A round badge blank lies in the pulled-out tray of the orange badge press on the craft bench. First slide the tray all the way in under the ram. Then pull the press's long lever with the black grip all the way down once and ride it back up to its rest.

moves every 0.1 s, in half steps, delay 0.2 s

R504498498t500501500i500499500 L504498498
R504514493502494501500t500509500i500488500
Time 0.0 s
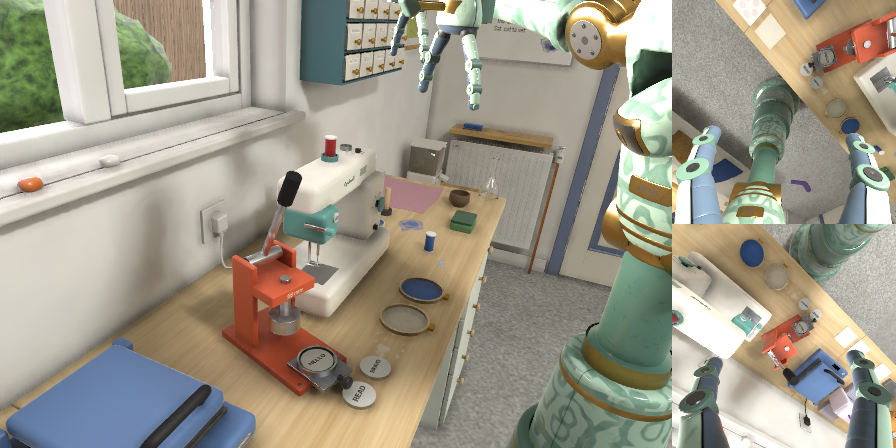C525 R529516442500600500533500406083t500451596i500549597e567490489 L531520378500600500466500594083t500550596i500451597e566488327

R502536483506482502500t500512500
R499560473509470505500t500511500i500489500e481510491
R499580465510462506500t500508499i500490499e470512482
R497592461512458508500t500507500i500489500e464508477
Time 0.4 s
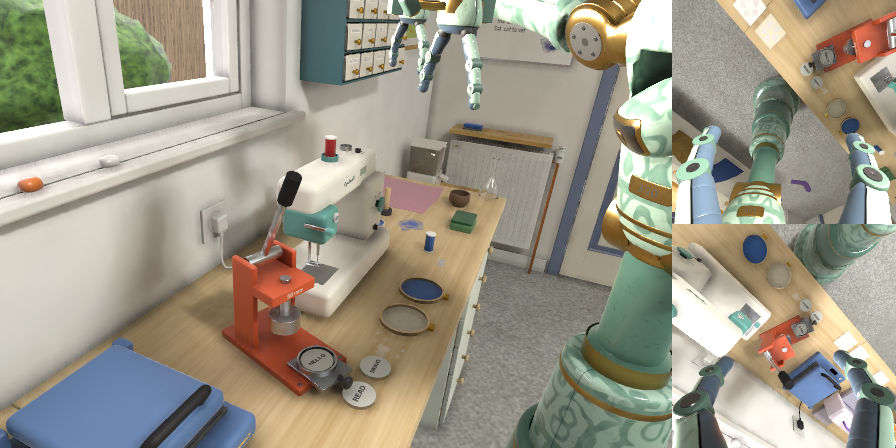C525 R529522440499600503542503409067t500460597i500538597e566490489 L531520378500600500466500594083t500550596i500451597e566488327

R498596459513456509500t500506500i500489500e458502469
R500600457515454507500t500506500i500488500e450510463
R498600456515452507500t500506500i500488500e444516452
R498600456513452509500t500507500i500488500e444526446
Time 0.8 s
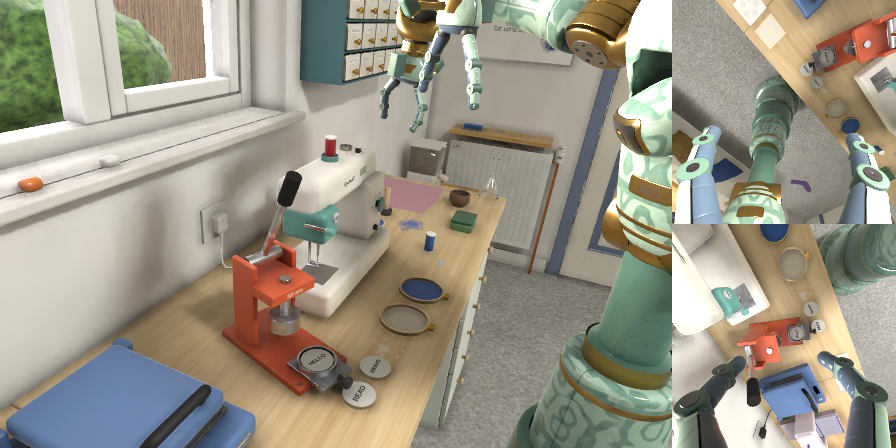C525 R527542432491599511568514428047t500469597i500527597e559492485 L531520378500600500466500594083t500550596i500451597e566488327

R498600456513454509500t500507500i500487500
R498602459515454507500t500510500i500491500e449542437 Le499502502
R498602459515452507500t500512500e456554435
R498600459512452508500t500512500i500496500e462554433
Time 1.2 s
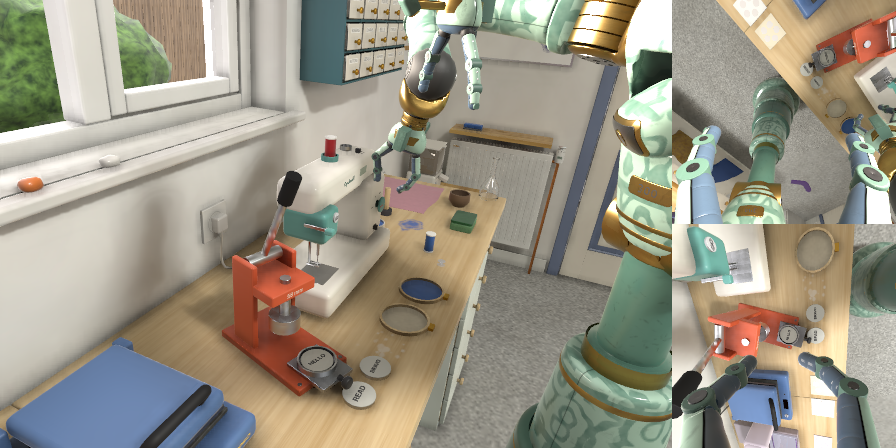C525 R525568421479596517589526463023t500478597i500512597e544499470 L531520378500600500466500594083t500550596i500451597e566488327

R497600458512454508500t500504499i500492498e468554427
R497600458513454509500t500512494i500479489e479568432
R498600459513452509500t500505498i500494497
R498600459515452507500t500512496i500488493
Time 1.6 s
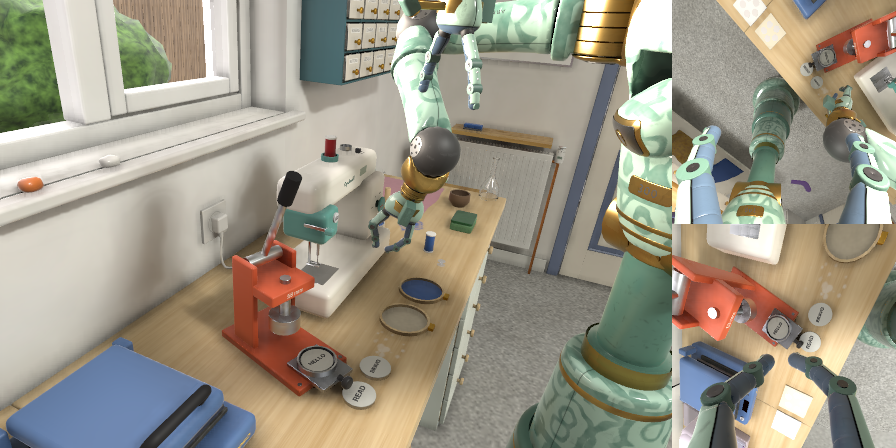C525 R524588413469594518595532495007t500488596i500506596e538509459 L531520378500600500466500594083t500550596i500451597e566488327

R497600458515454507500t500500502i500509503
R497600458513454509500t500499500i500502501
R498600459513454509500t500499502i500507503e520566422
R499594462513456509500e528564424
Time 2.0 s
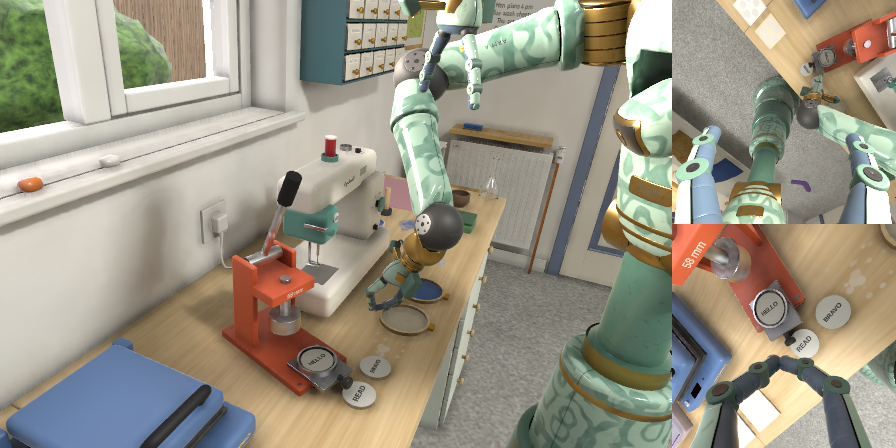C525 R523610404458590515588535532000t500493595i500502594e537524443 L531520378500600500466500594083t500550596i500451597e566488327

R496584465512458508500t500500501e541568443
R498568472509466505500e544560461
R499552480507476504500
R499532489505486504500
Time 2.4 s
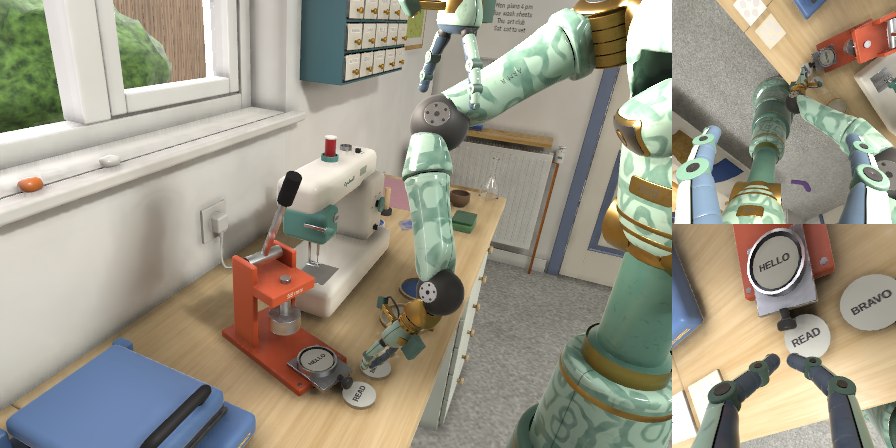C525 R521630396450586508570535562004t500492597i500507597e543539428 L531520378500600500466500594083t500550596i500451597e566488327

R501510496502494501500
hold
hold
R502498501
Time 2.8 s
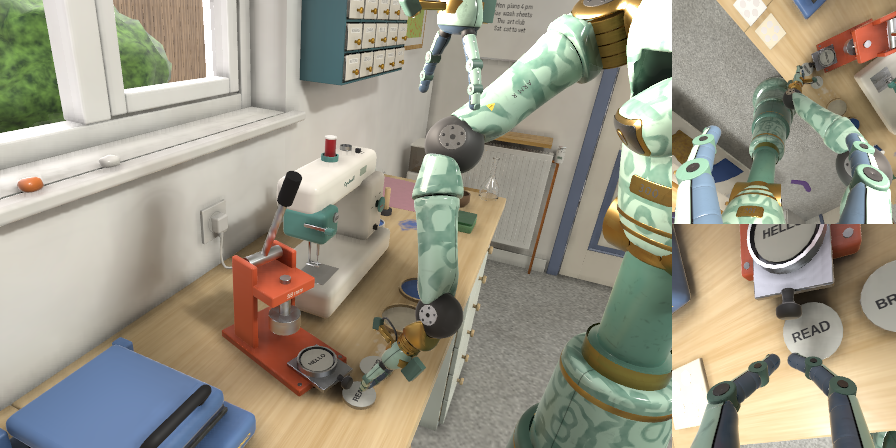C525 R521636393448585505564534569005t500492596i500508597e548546423 L531520378500600500466500594083t500550596i500451597e566488327

hold
R500502503
R491514513
R483522523
R478518526
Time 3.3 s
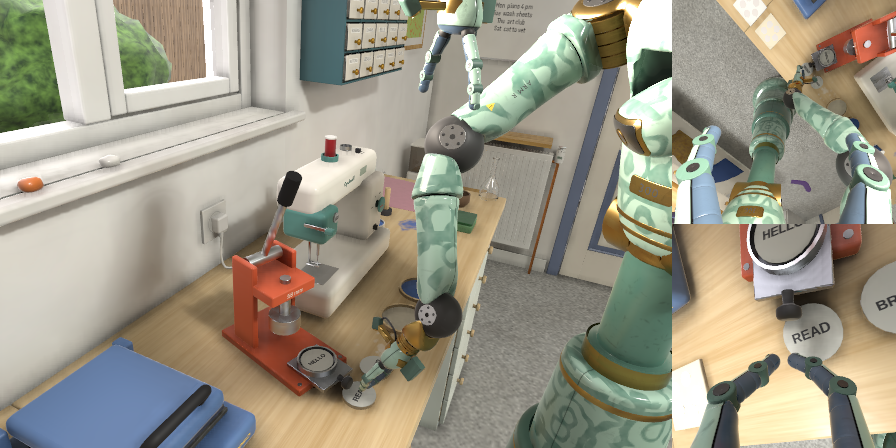C525 R521637394448585506564534569005t500492596i500508597e549546423 L531520378500600500466500594083t500550596i500451597e566488327

R475508526
R466502534
R456498542
R452498546
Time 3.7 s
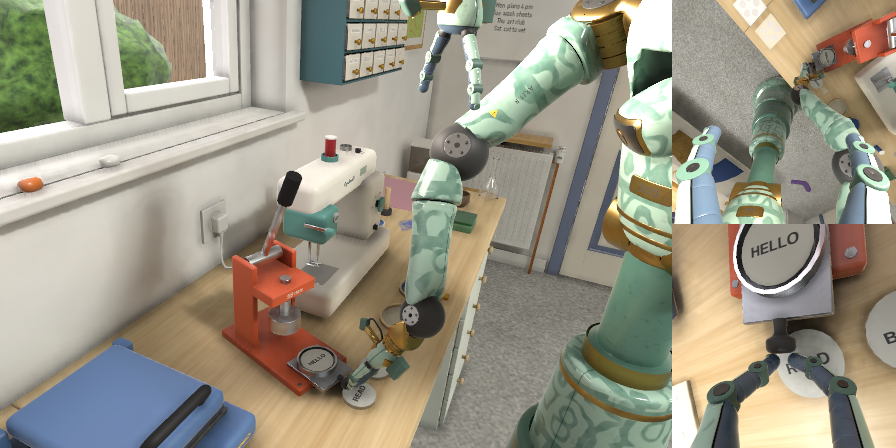C525 R516641399448585505564534569005t500492596i500508597e551548424 L531520378500600500466500594083t500550596i500451597e566488327

R452498546
R460496540
R470496532
R479496521
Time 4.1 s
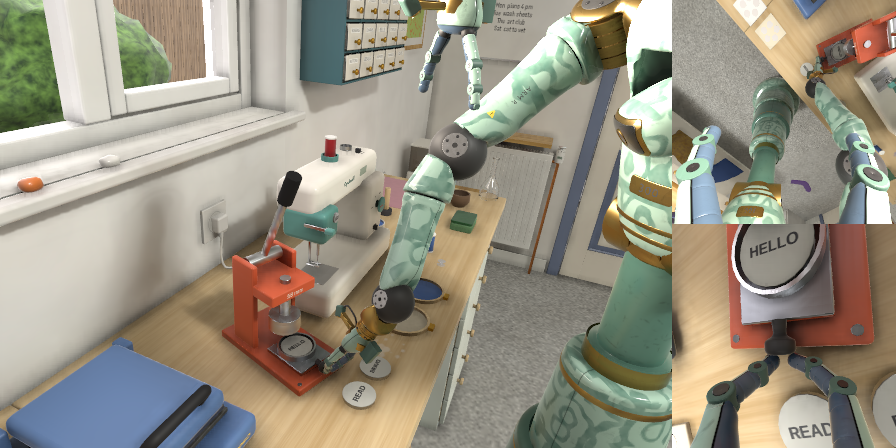C525 R504641410448585506564534569005t500492596i500508597e552549427 L531520378500600500466500594083t500550596i500451597e566488327

R488496514
hold
hold
Rt500499501
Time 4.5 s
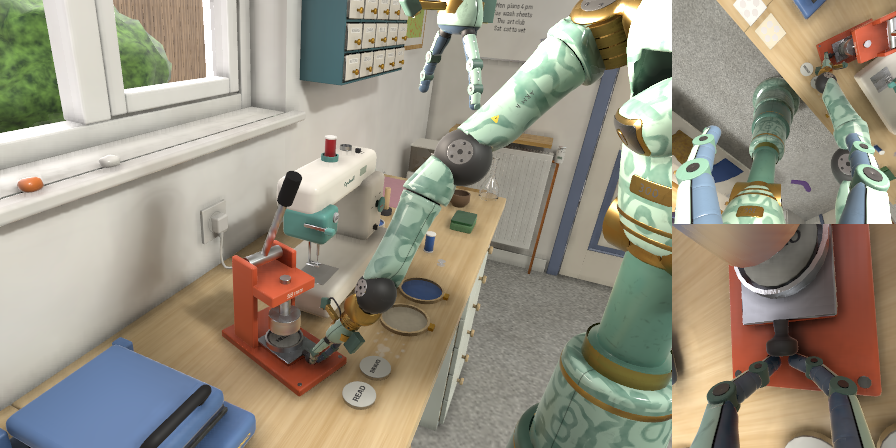C525 R500641413449586505563534569004t500493596i500508597e553551425 L531520378500600500466500594083t500550596i500451597e566488327

Ri500499500
R499492510
R506474502e466470537
R512450495t500498501e449448553
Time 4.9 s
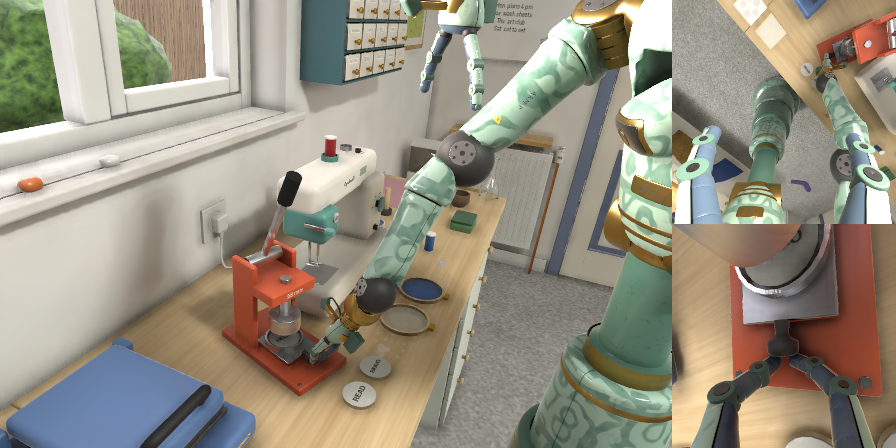C525 R500641413448586505563534570004t500493596i500508597e554551425 L531520377500600500466500594083t500550596i500451597e566488327

R515424489t500499500e443430557
R515404489500500497500t500500499
R512394492500500494500e462422560
R510392495501500493500t500501500e474428557
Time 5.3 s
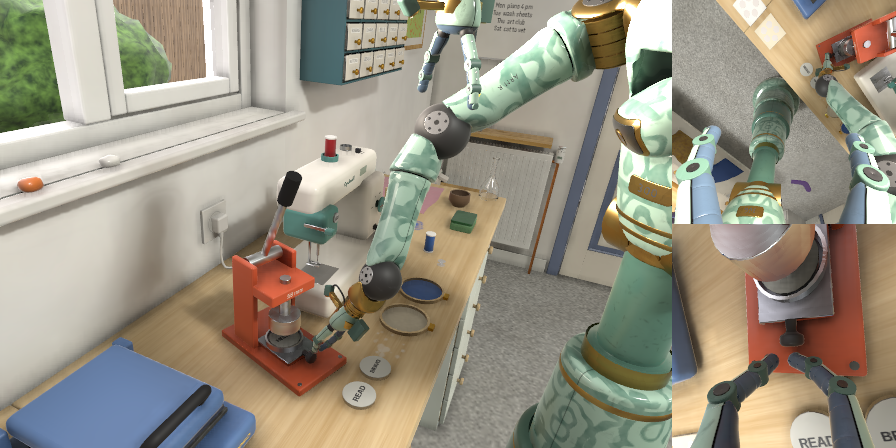C525 R502629412448586506564534569006t500491597i500508597e541536439 L531520378500600500466500594083t500550596i500451597e566488327

R508392494501498490500e479428545
R507392492502496489500e483426535
R509394492502496486500e488426529
R511394491502496483500e493430526
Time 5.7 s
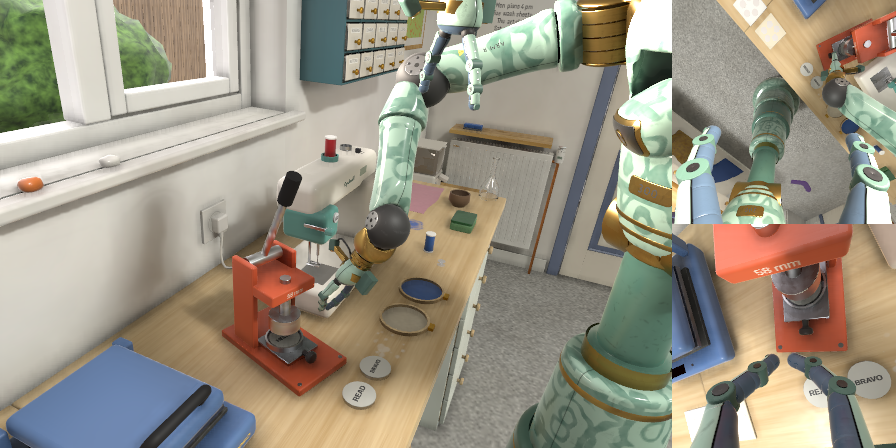C525 R503609411453588505565530569005t500492597i500507597e538524448 L531520378500600500466500594083t500550596i500451597e566488327

R507394492500498482500e498430524
R501394498501498480500
R489396509501496480500
R477400520501498480500
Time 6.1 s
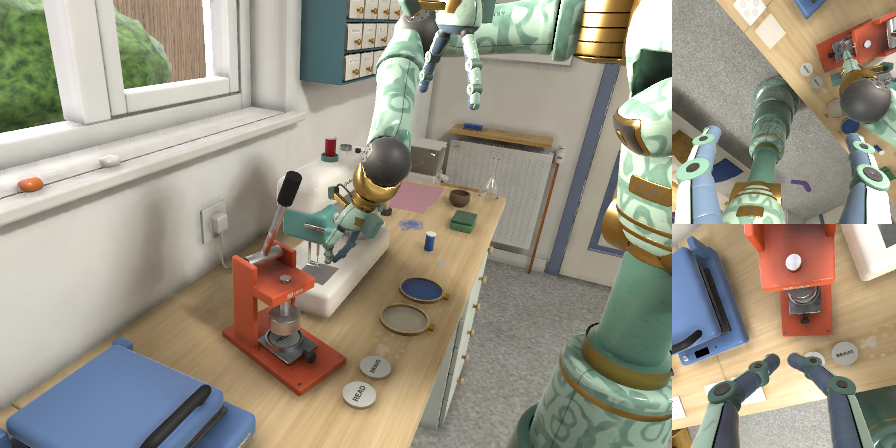C525 R505586409464593505567522571005t500492597i500507597e536508455 L531520378500600500466500594083t500550596i500451597e566488327

R465408531501498480500
R456416539502498483500
R445432548502500483500
R438452557501500480500
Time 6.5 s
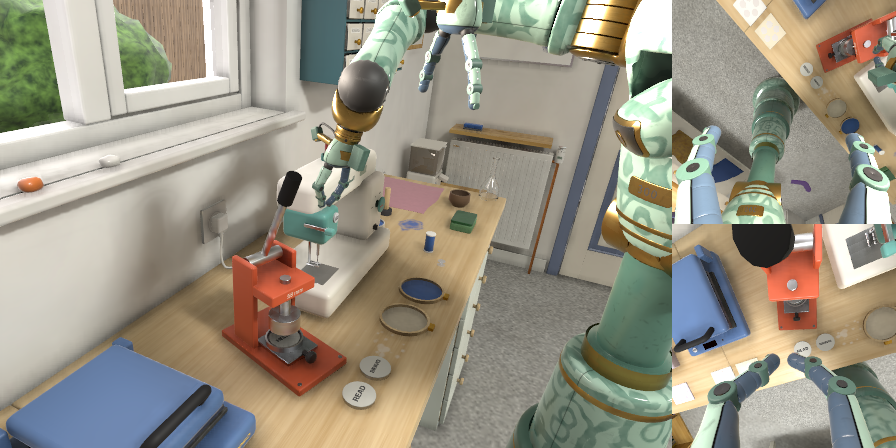C525 R500564414478597505568511573005t500492597i500507597e539497461 L531520378500600500466500594083t500550596i500451597e566488327

R443490551502498483500
R455526540501498490500
R474544527501500496500
R490544515
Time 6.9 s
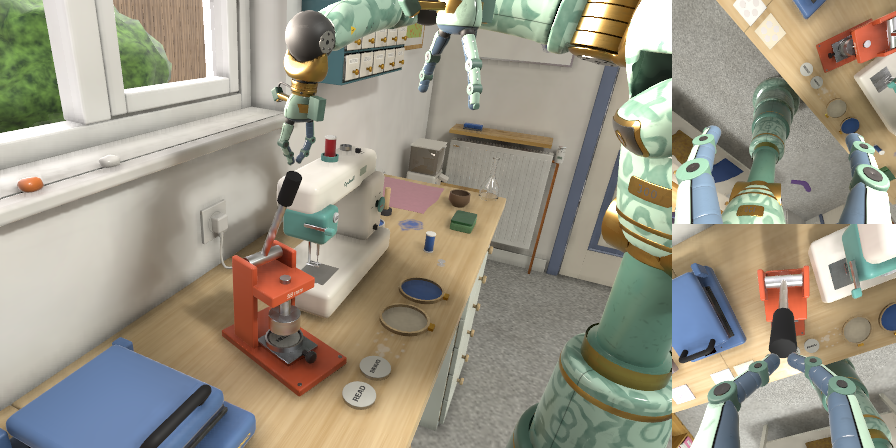C525 R486556426493600506568501573005t500492597i500507597e538497460 L531520378500600500466500594083t500550596i500451597e566489327

R499528504
R503510500
R504500498
hold
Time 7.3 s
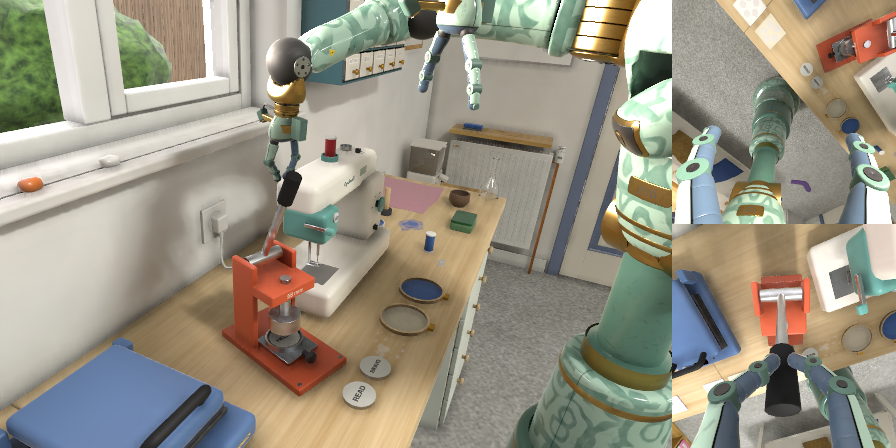C525 R483564429494600506568500573005t500492597i500507597e537500458 L531520378500600500466500594083t500550596i500451597e566488327

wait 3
R507496498
hold
R505496497
hold
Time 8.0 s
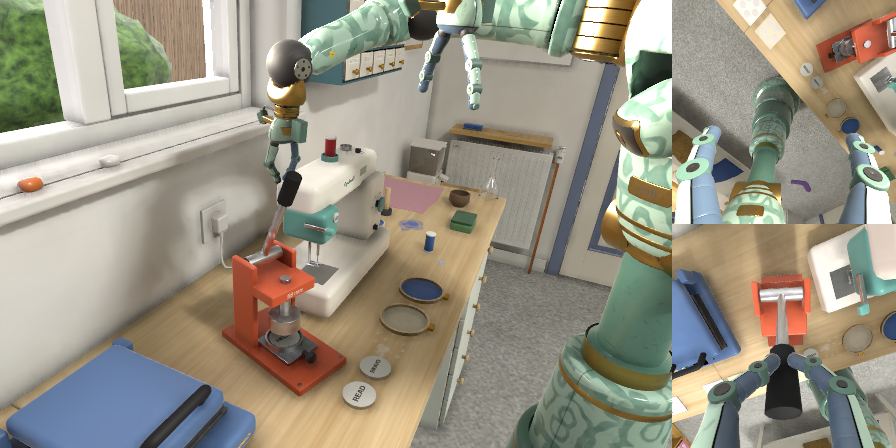C525 R483564429494600506568500573005t500492597i500507597e537500458 L531520378500600500466500594083t500550596i500451597e566488327

hold
R513502490500500503500
R524508481502500504500
R536516470508500509500e497492492 Le499502502
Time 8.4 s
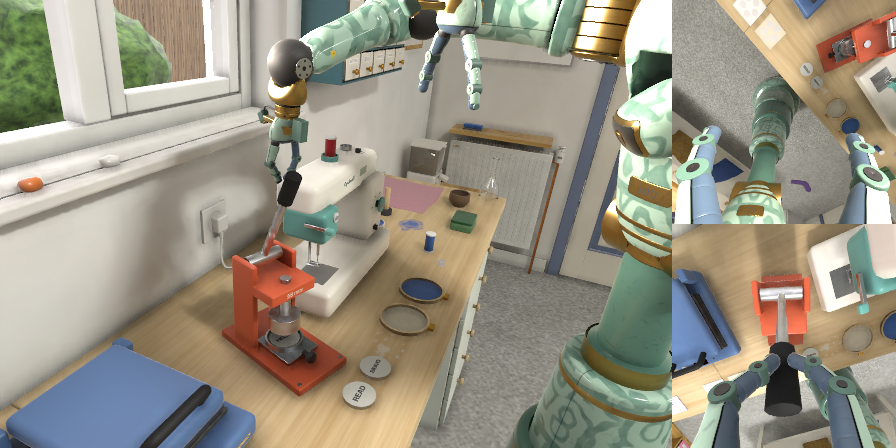C525 R483564429494600506568500573005t500492597i500507597e537500458 L531520378500600500466500594083t500550596i500451597e566488327

R545526460512500513500
R553536454517500517500
R556546453518500518500
R552556455517500520500e487532463
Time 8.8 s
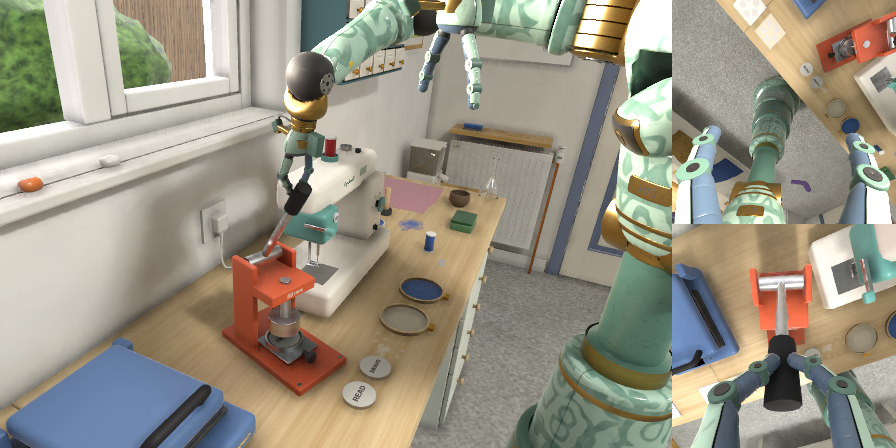C525 R489568423487599511568501573005t500492597i500507597e537499458 L531520378500600500466500594083t500550596i500451597e566489327

R548564460517500520500t500501499e487544454
R542564467517500520500e488546447
R532558475515500516500e492544451
R523546483511500512500e497544463
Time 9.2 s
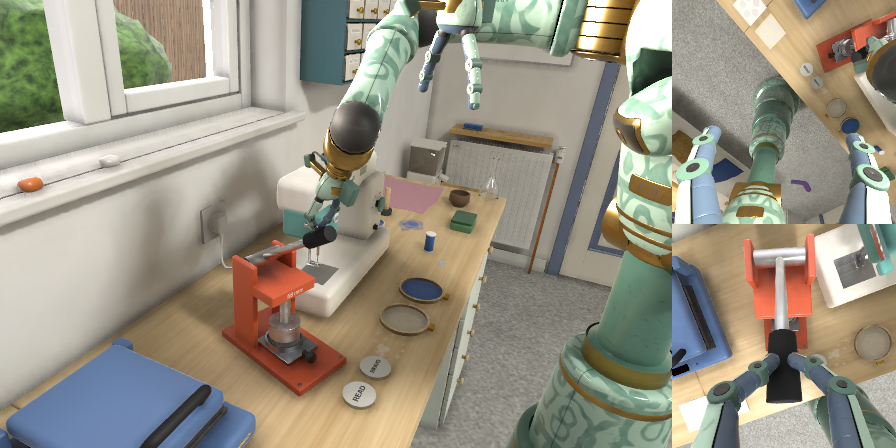C525 R500581413471592526568500573005t500491597i500507597e534506448 L531520378500600500466500594083t500550596i500451597e566488327

R516536487508500509500e501542474
R511528494508500507500e503536481
R508520497506500505500e502522483
R507512498
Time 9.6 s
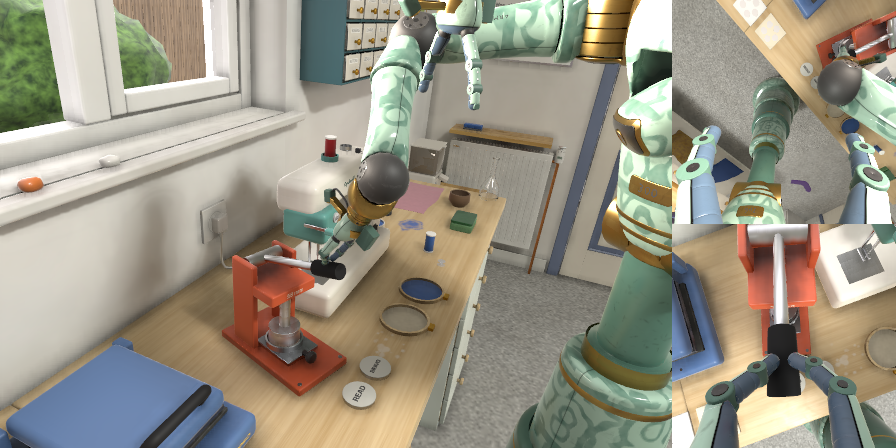C525 R504590409464587532568501574006t500491596i500508597e534513443 L531520378500600500466500594083t500550596i500451597e566489327

hold
Rt500501501i500498499
Rt500502500i500493497
R506506500t500505498i500487494
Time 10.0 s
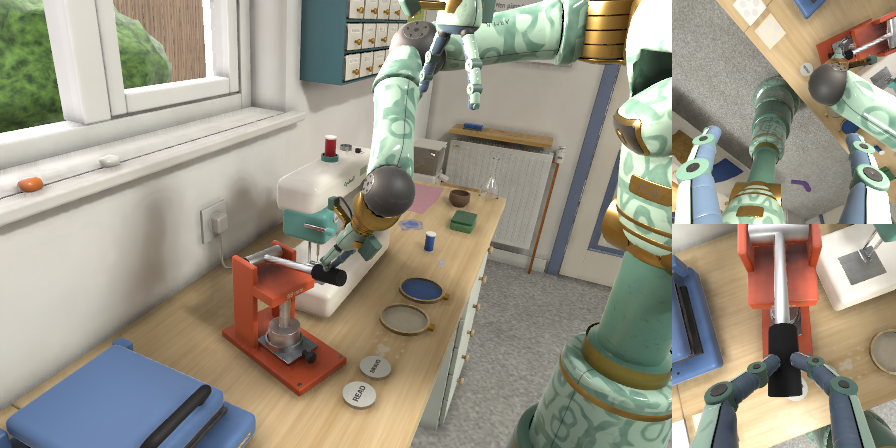C525 R504592409461585534568502573006t500492595i500510597e534515441 L531520378500600500466500594083t500550596i500451597e566489327

R502492504497500492500t500506497i500485493
R498474509492500488500
R487454515490500487500
R479442521487500484500i500493497
R471438528484500481500t500503499i500495497
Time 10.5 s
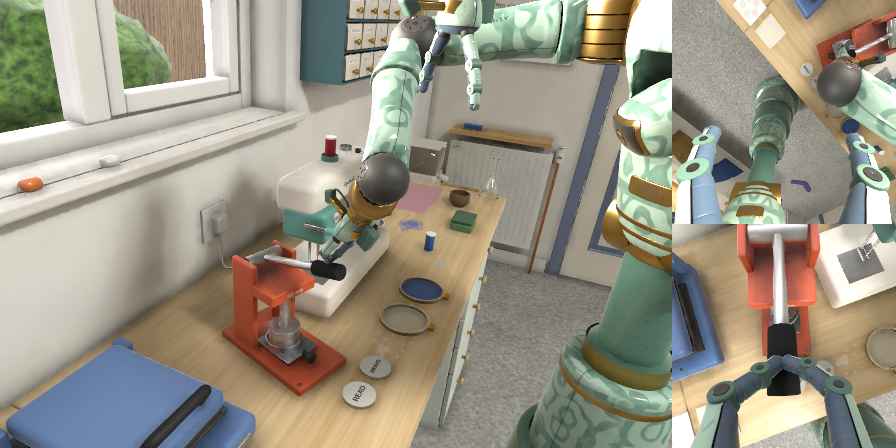C525 R503588410465589531568501574000t500495594i500502594e534513444 L531520378500600500466500594083t500550596i500451597e566489327

R466436534483500480500i500496498
R460438537483500480500t500502500
R456444542483500480500i500497499
R458454540485500484500
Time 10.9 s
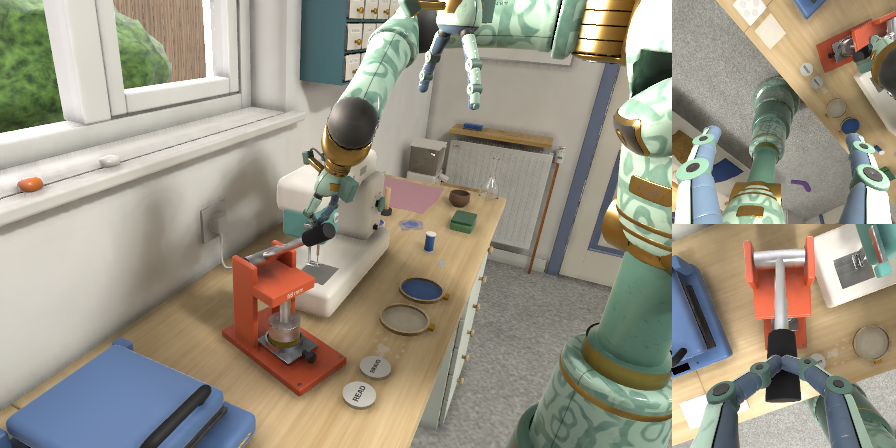C525 R497575416478595520568500574000t500494594i500502594e536505454 L531520378500600500466500594083t500550596i500451597e566489327

R463464537486502485500t500501499i500498499
R470474529489500488500t500501500i500499500
R476480524492500491500t500500501i500500501
R482486518494500495500
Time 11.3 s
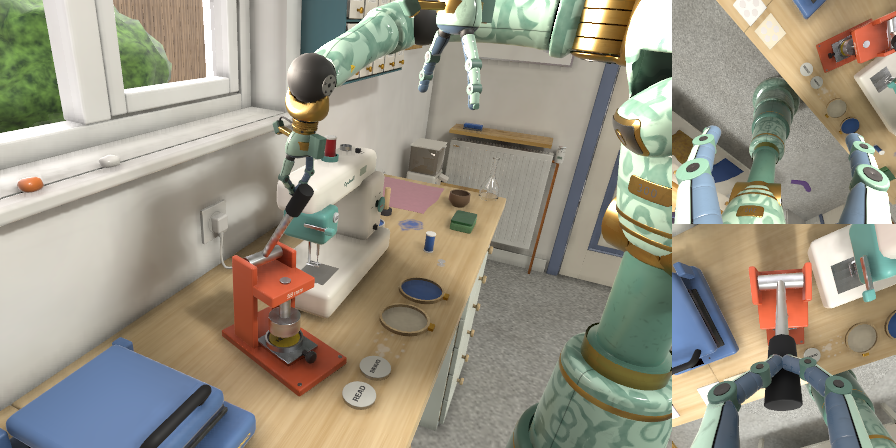C525 R488566424490599509568500573000t500494595i500503595e538502459 L531520378500600500466500594083t500550596i500451597e566489327

R488490514497500497500i500501500
R496494507t500497501i500504501
R502496501
Rt500498500
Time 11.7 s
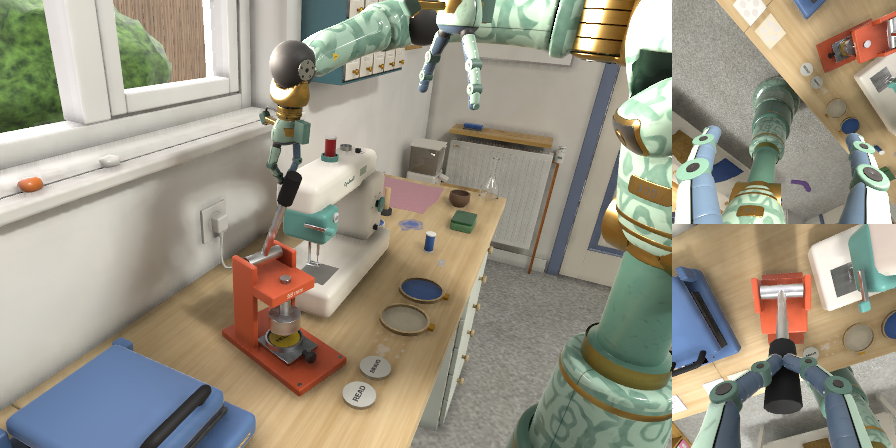C525 R484564428494600506568500573000t500494596i500504596e538503459 L531520378500600500466500594083t500550596i500451597e566489327

hold
R504494498t500495500i500506500
R504470498t500483500i500518500
R508444494t500472500i500529500
R527428478503500505500t500467500i500537500
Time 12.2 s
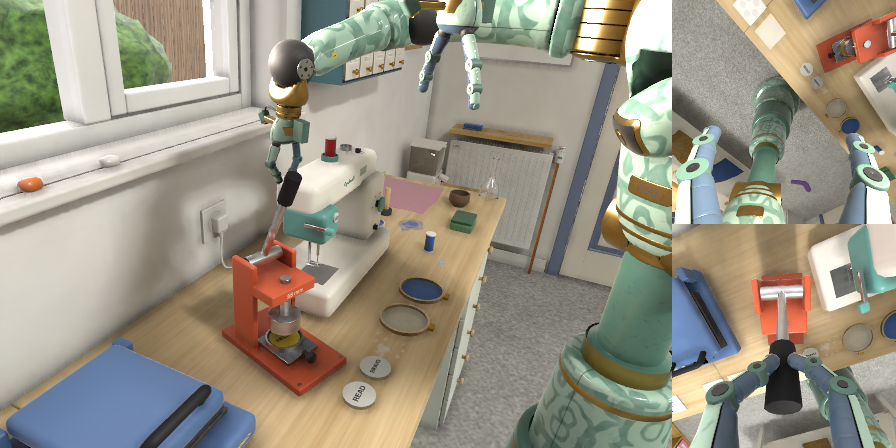C525 R483564428494600506568500573006t500491596i500508597e538502459 L531520378500600500466500594083t500550596i500451597e566489327

R548424460508500509500t500475500
R565440446509500511500e504460501
R573460436509500511500t500494499
R567476441509500508500
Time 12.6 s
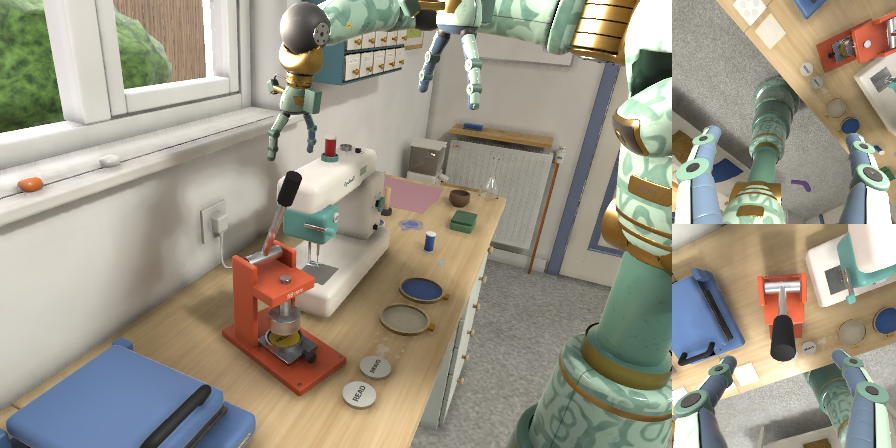C525 R488550424490599509568500573076t500457597i500544598e539496462 L531520378500600500466500594083t500550596i500451597e566488327

R553486454506500505500
R531494474503500503500
hold
R504498498
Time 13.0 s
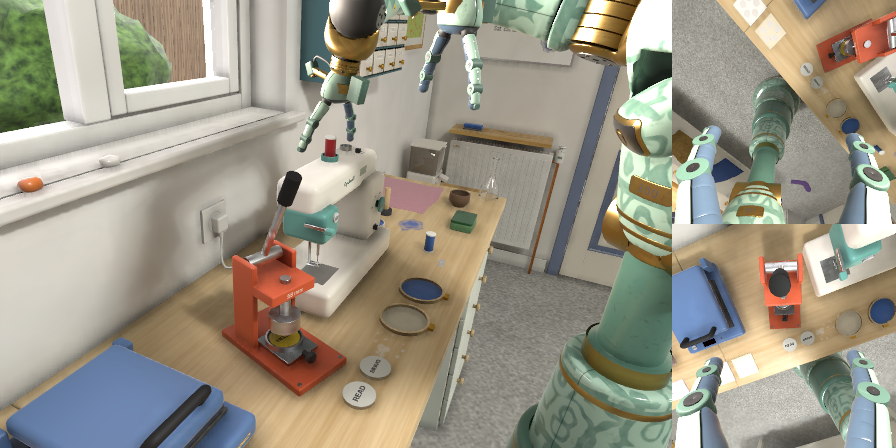C525 R501544412484598515568500573083t500451596i500549597e539491460 L531520378500600500466500594083t500550596i500451597e566489327

hold
hold
hold
hold
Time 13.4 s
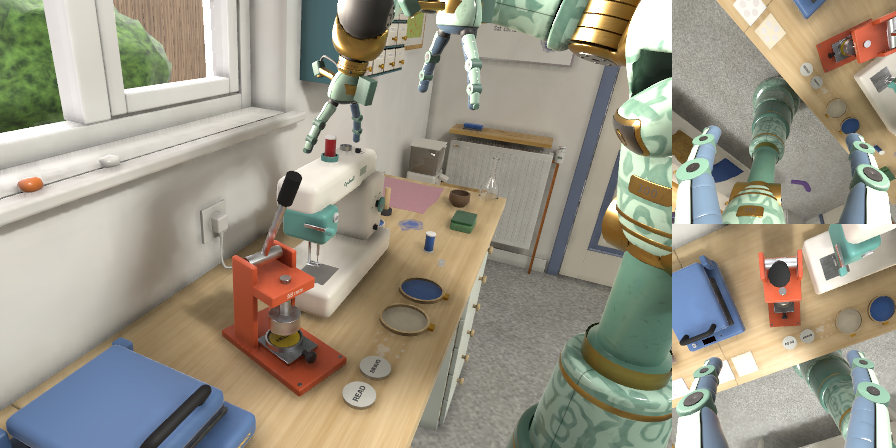C525 R502544411484597515568500573083t500450596i500549597e539490459 L531520378500600500466500594083t500550596i500451597e566489327

hold
hold
hold
hold
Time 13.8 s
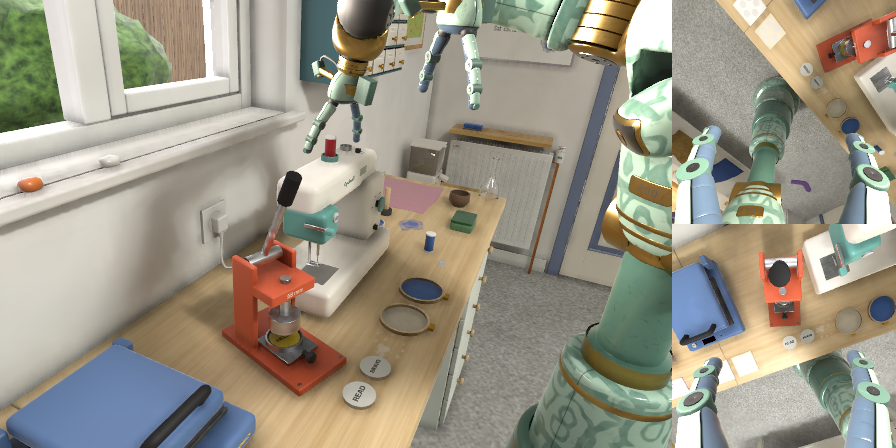C525 R502544411484598515568500573083t500450596i500549597e539490459 L531520378500600500466500594083t500550596i500451597e566489327

done
